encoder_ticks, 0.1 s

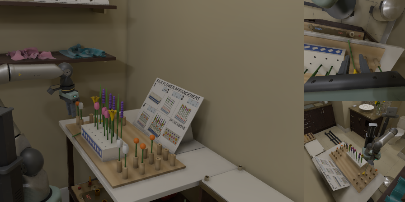R joints 88 -39 53 118 31 81 -13, 360 -29 129, 10 -7 -99, 51 86 -1, 24. Torso joints 321. Camera -920 -733 670, 93 21 -31, 24 -97 4
3053,1604,2650,3394,2403,2971,1898,24,321

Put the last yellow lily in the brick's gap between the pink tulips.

3176,1718,2812,3312,2340,3043,1925,24,320
